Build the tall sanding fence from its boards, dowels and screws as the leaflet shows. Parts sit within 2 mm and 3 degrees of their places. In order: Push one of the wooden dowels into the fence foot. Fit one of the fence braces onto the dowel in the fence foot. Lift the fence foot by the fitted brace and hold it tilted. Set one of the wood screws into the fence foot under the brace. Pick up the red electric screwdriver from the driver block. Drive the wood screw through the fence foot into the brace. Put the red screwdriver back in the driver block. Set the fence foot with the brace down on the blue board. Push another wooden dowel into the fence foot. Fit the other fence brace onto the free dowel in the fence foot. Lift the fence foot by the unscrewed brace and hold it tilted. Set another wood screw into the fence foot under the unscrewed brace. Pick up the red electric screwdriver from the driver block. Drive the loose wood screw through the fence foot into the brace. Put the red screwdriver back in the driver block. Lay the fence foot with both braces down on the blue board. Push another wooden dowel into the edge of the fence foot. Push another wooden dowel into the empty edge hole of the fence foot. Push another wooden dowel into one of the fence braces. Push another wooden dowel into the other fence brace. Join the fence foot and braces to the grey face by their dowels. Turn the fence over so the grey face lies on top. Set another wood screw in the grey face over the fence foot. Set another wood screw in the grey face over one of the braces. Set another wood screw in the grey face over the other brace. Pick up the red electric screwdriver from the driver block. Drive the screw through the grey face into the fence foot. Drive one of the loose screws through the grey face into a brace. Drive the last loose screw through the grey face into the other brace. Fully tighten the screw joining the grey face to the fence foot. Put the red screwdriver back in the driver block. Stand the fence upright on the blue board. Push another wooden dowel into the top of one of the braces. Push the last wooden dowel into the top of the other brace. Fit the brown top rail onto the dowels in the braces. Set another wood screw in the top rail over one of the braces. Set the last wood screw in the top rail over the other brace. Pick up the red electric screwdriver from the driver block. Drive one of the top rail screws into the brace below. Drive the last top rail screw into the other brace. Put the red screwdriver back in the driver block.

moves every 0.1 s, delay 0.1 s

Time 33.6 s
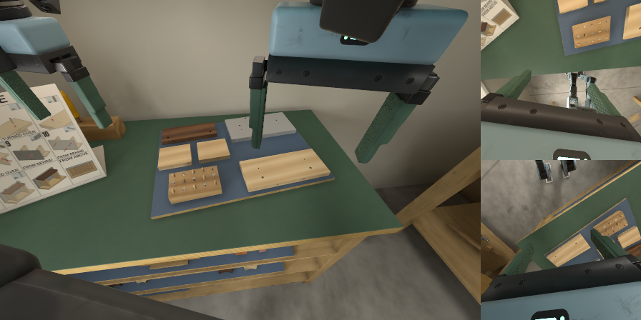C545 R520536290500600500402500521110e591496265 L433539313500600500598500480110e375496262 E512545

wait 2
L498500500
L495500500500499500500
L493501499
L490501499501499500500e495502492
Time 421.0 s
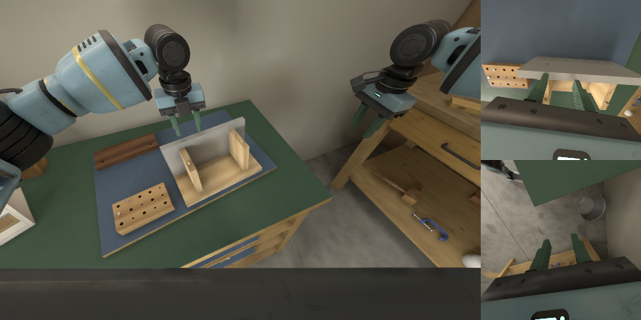C550 R586585347500600499468501595040e621526279 L458588350499600499590501544050e406546300 E500550

L449513508501470500500
L449513507500471500519
L450513507500471500500
L450513508500471500510
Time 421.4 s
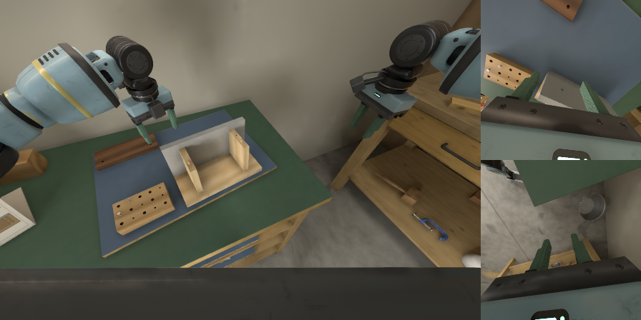C550 R586586347500600499468501595040e621526279 L436594354500600500562500579083e393549293 E500550

L449514508501471500500e481502486
L449515507501471500509
L450516507501471500500
L451518507500471500507
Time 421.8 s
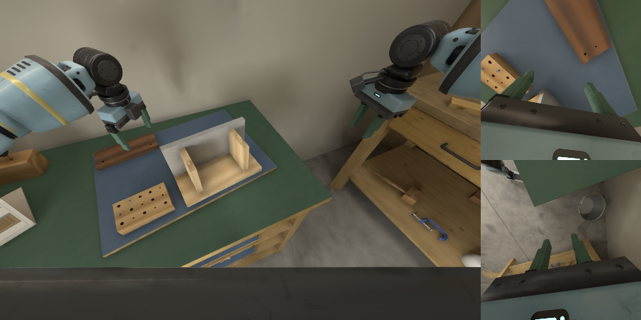C550 R586586347500600499468501595040e621526280 L414600357500600500522500598099e385551288 E500550

L451519508500472500500
L452521508501472500500
L452522507501473500500
L453522507501473500500e501504500
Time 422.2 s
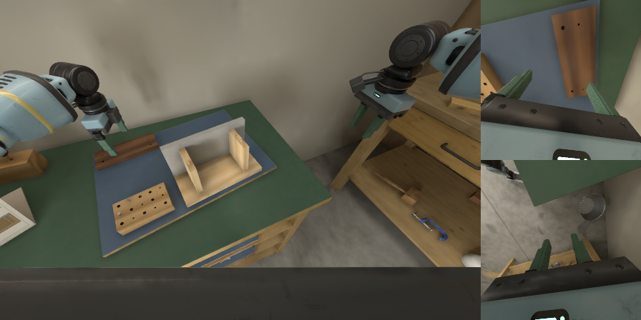C550 R586586347500600499468501595040e621526280 L393609360500600500479500598106e382554284 E500550

L459527506501476500500e504505504
L467530506501481501500
L482522503500490501500
L495508502
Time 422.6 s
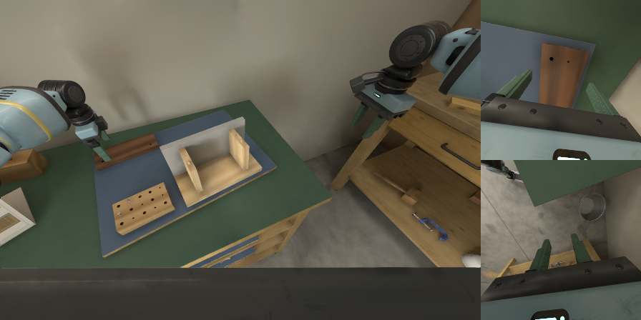C550 R586586347500600499468501595040e621526279 L376621362500600500449500586106e384557285 E500550

hold
hold
hold
hold
hold
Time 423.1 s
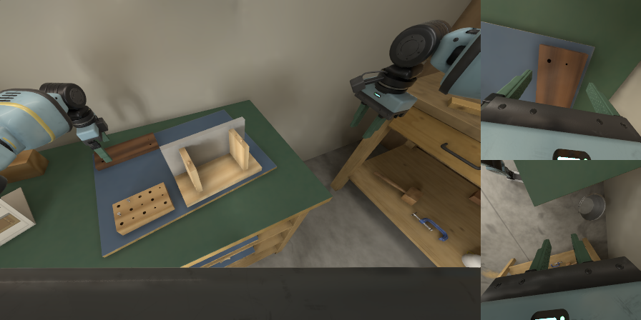C550 R586586347500600499468501595040e621526279 L376621362500600500449500586106e385558286 E500550

L499505498500499499500
L499511496500497499500
L499513496
L500512498
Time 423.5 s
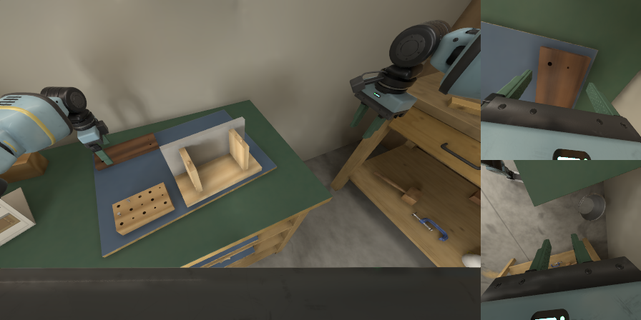C550 R586586347500600499468501595040e621526279 L376624361500600500446500584106e385559286 E500550

L500512500500500499500
L501511501
L501507500
hold
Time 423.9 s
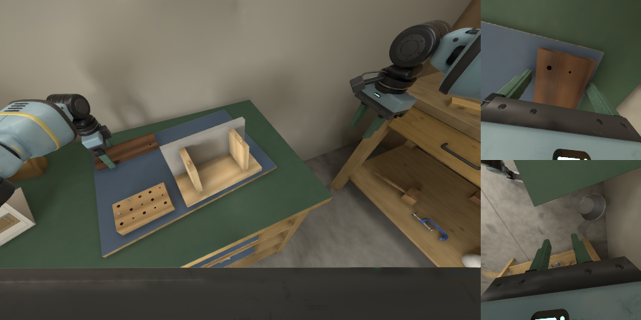C550 R586586347500600499468501595040e621526279 L376629361501600500446501584106e386562286 E500550

hold
L500500500500500500460
L500500500500500500460
L500500500500500500460
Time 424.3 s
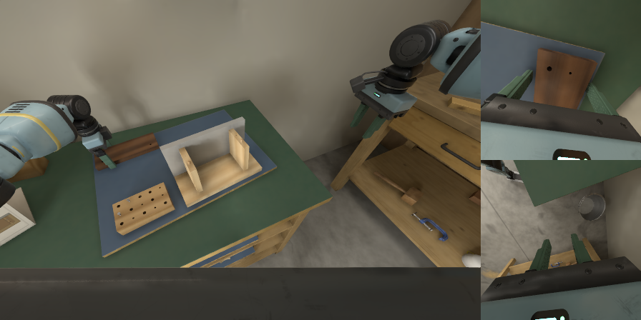C550 R586586347500600499468501595040e621526279 L376629361501600500446501584097e386562286 E500550

L500500500500500500460
L500500500500500500490
L500500500500500500490
L500500500500500500490
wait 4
L501478500501502500500
L505456499501505500500
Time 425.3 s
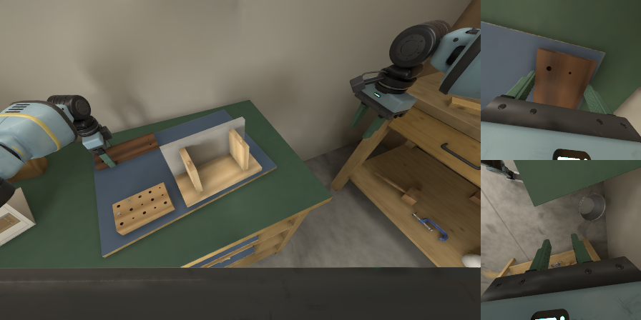C550 R586586347500600499468501595040e621526279 L376629361501600500446501584089e386562286 E500550

L517448498504515498500
L529454496507525496500e479484483
L534457496509530496500e481486484
L536458496509531497500e486487488
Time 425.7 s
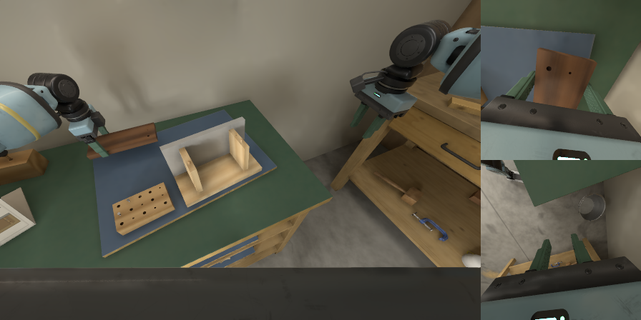C550 R586586347500600499468501595040e621526279 L383610360503600506466496594089e378555280 E500550

L537459497510532499500e490489491
L537459497511532499500e493489493
L537459496511532500500
L537460496512532501500
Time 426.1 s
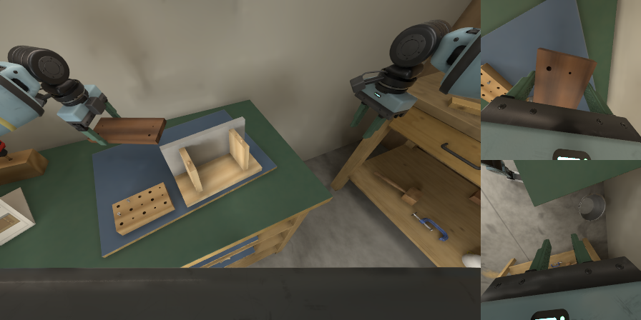C550 R586586347500600499468501595040e621526279 L398593359510598518512481597089e373550276 E500550

L538466496513532503500
L539468496514533503500
L539473496514533504500
L539476496515532505500
